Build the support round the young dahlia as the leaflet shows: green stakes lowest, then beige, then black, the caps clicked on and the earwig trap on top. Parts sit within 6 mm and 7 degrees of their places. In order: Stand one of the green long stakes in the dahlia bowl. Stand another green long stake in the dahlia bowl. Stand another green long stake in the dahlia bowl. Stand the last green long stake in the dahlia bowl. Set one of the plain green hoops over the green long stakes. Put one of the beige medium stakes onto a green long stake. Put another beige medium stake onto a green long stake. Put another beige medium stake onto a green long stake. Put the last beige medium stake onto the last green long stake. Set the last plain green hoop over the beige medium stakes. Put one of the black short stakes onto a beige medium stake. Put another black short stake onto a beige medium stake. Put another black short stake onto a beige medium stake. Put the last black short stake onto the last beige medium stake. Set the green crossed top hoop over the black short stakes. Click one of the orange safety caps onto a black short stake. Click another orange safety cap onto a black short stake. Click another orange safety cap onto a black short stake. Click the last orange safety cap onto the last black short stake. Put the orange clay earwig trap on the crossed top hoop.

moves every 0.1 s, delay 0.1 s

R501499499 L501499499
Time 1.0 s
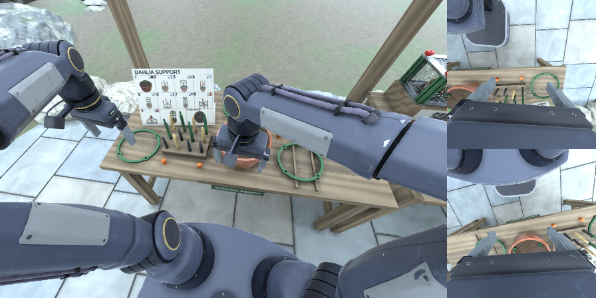C555 R511611317500600500404500529110e558530259 L420604337500600500404500528110e433533260

R501497499 L501497499
R501492499e500492500 L501492499e500492500
R500485499e500484500 L501485499e500484500
R500480499e500480500 L500479499e500480500
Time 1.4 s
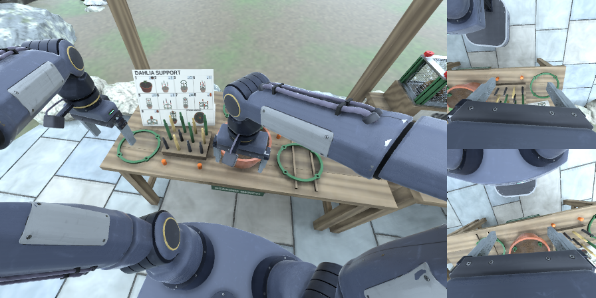C555 R511610317500600500404500529110e558532259 L420604337500600500404500529110e433534260

R501475499e501480499 L500473499e500480499
R501474499e501480499 L501474499e500480499
R501477499e500479499 L501477499e500480499
R501481499e500480500 L501481498e500480500
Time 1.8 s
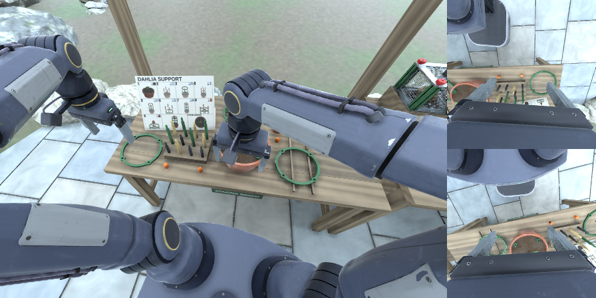C555 R511609318500600500404500529110e558530258 L420602337500600500404500529110e433533260

R500481499e500479500 L501480499e500479500
R500480499e500479500 L501479499e500479500
R501479499e500479500 L500479499e500479500
R501479498e500480500 L500479499e500480500
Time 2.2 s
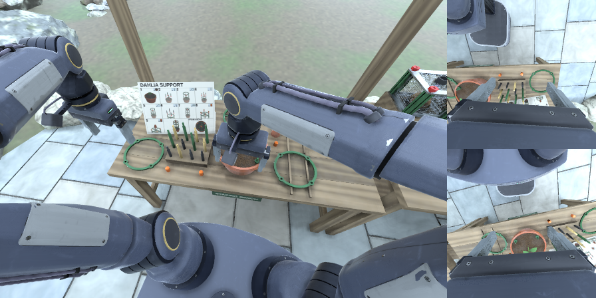C555 R511609318500600500404500529110e558532258 L420602337500600500404500529110e433534260

R501479498e500480500 L501479499e500480500
R501482499e500480500 L501482499e500480500
R501489499e499483501 L501489498e500482501
R501496499
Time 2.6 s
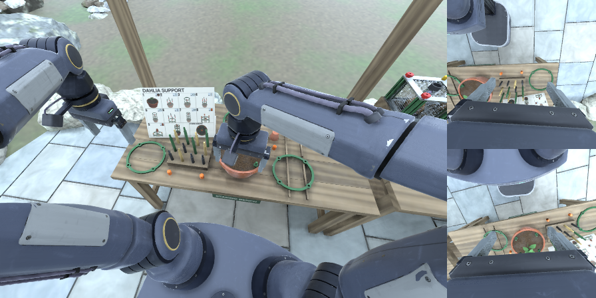C555 R511610317500600500404500529110e558531258 L420603337500600500404500528110e433534260

hold
L500498499
hold
L501498499
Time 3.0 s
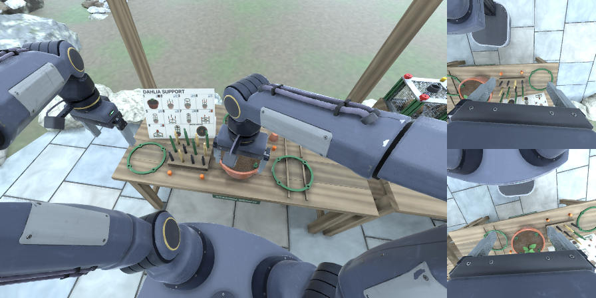C555 R511611317500600500404500529110e558530259 L420604337500600500404500528110e433533260

B502499501
B509495505
B520488511
B532481517
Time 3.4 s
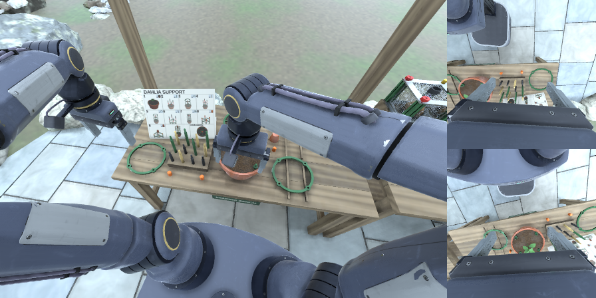C555 R512611318500600500404500529110e558530258 L421604337500600500404500528110e434533261

B543476522
B548474525
B551472527
B547474526
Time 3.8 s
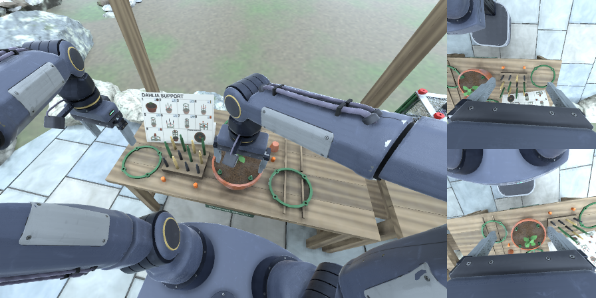C555 R511611317500600500404500529110e556530256 L420604337500600500404500529110e431533259

B542477523
B533482517
B520488510
B508495505
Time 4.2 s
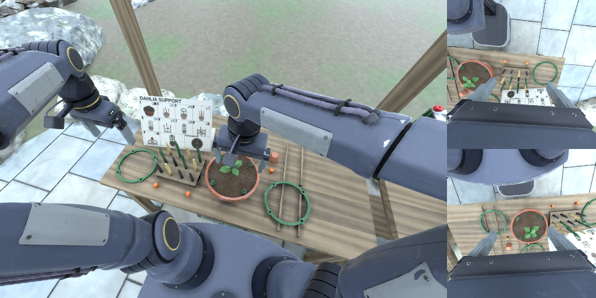C555 R511611317500600500404500529110e556530257 L420604336500600500404500528110e432533259

hold
R498499498
hold
hold
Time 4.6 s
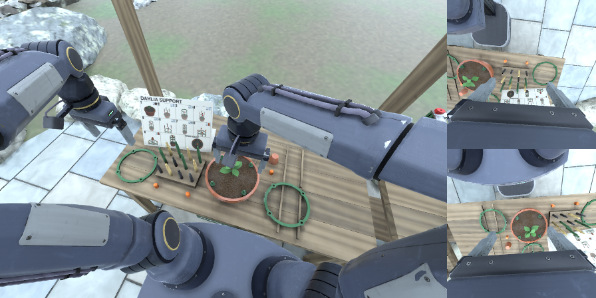C555 R511611317500600500404500528110e559530259 L420604337500600500404500528110e434533260

hold
hold
R502498498 L501499499500500500460
R511493496 L505500504500500500460
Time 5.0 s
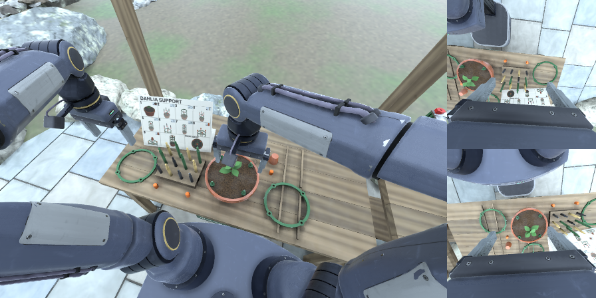C555 R511611317500600500404500529110e558530259 L420604337500600500404500528110e433533260

R524489494 L511503511500500500460
R541491490 L518515520
R553496487 L523528527501500500460
R559498485 L527536532501500500460
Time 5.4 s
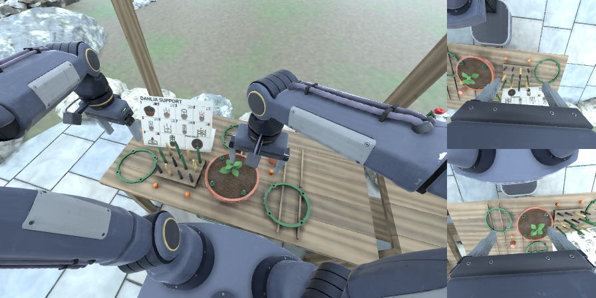C555 R521608315500600500404500529110e565530253 L425607342500600500404500528090e432533266

R560499485 L527538533500500500460
R560499485 L527540533
R561499485 L526542532501500500500
R561499485 L524545529
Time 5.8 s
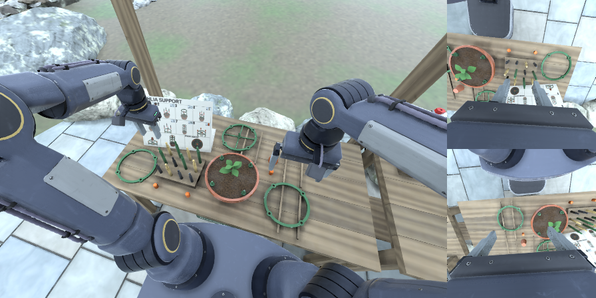C555 R550607308500600500404499529110e578532239 L438627358500600499404500529041e429535285

R560499485 L522547527
R558499485 L519550523
R554499486 L515553519
R543499488 L511557514
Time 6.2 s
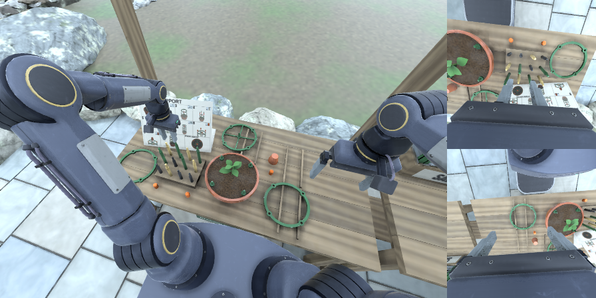C555 R573607302499600500404499529110e584535226 L446645368500600499404500528035e430542306

R529499492 L507556510
R514499496 L504549505
L501541502
R500500499 L500528500
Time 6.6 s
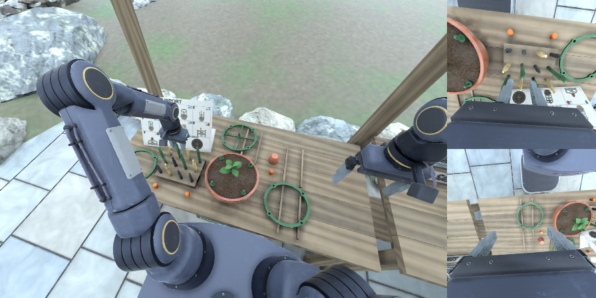C555 R587607299500600500404500528110e585537221 L450672373500600499404500528035e433553323

R500500499 L500516499
L500507499
hold
hold
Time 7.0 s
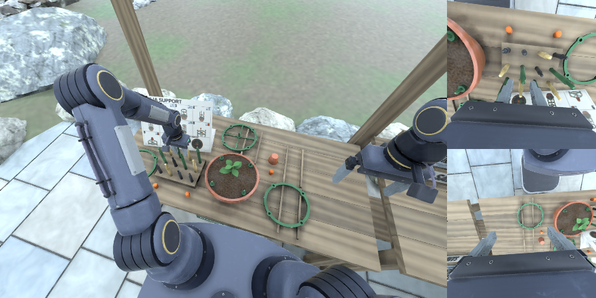C555 R587607299500600500404500529110e585537221 L450678374500600500404500528035e434558328

hold
hold
R500499499
L500499498
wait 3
L498509501
L498519502
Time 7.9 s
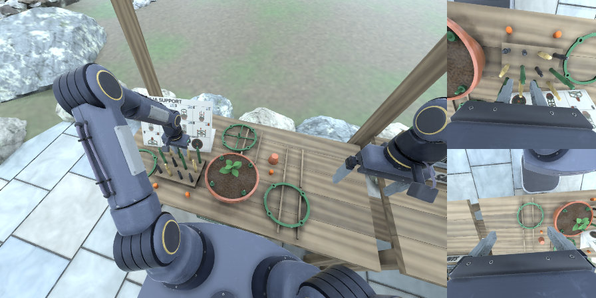C555 R587607299500600500404500529110e585537221 L450678373500600500404500528035e434557328

L498528501
L499532499
L499528499e501520515
L500520500e500515510
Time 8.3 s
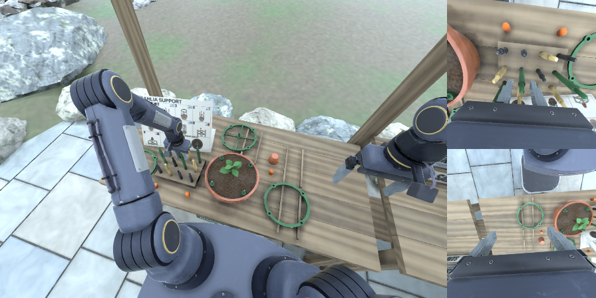C555 R587607299500600500404500529110e585537221 L449690374500600500404500529035e435565335

L500515499e501511508
L500512498e502509507
L500506500e501505504
Le501502501
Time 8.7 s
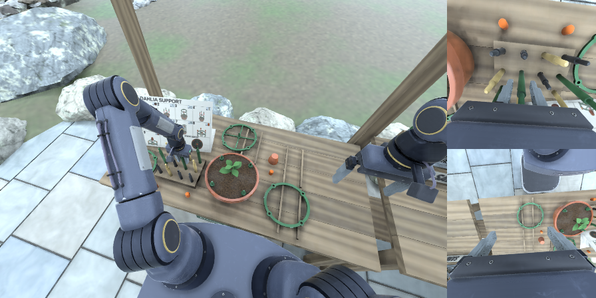C555 R587607299500600500404500529110e585537221 L449697374500600500404500529035e435571339

hold
L500499499501500500464
hold
L500499499
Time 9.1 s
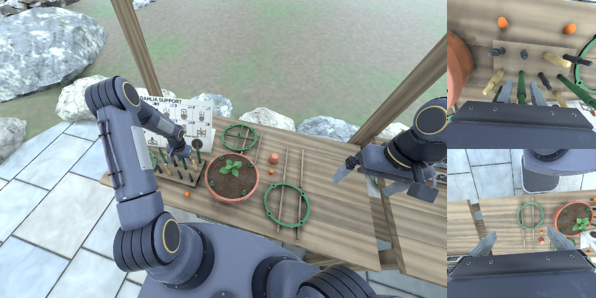C555 R587607299500600500404500529110e585537221 L449698374500600500404500529035e435571339

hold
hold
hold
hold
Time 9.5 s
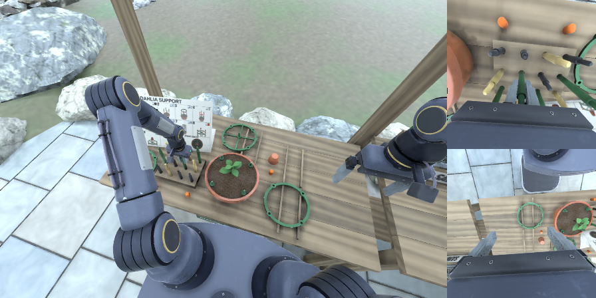C555 R587607299500600500404500529110e585537221 L449698374500600501404500528015e435571339

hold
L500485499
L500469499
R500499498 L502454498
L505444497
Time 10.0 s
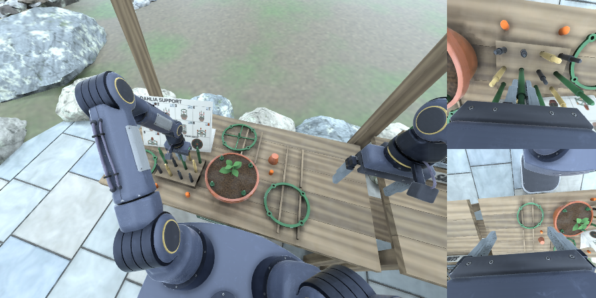C555 R587607299500600500404500529110e585537221 L449692374500600501404500528015e435566335

L509440493
L515441490
L522443486
L529447482
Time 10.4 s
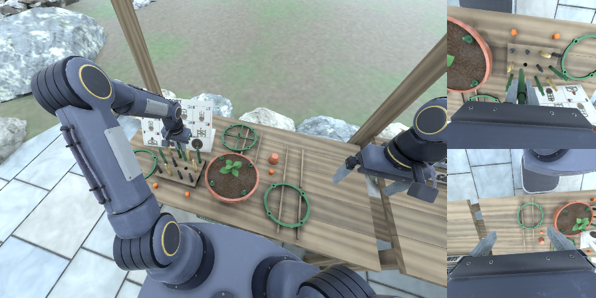C555 R587607299500600500404500529110e585537221 L454663371500600501404500528015e434550321

L536453478
L541459475
L546466473
L548473471e506492488
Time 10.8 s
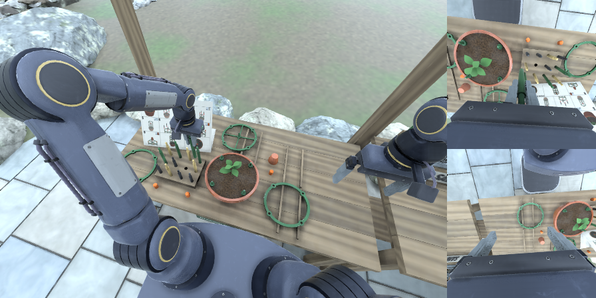C555 R587607299500600500404500529110e585537222 L468645363500600501404500529015e437540307

L550479470
L552483468
L552488469
L552494468
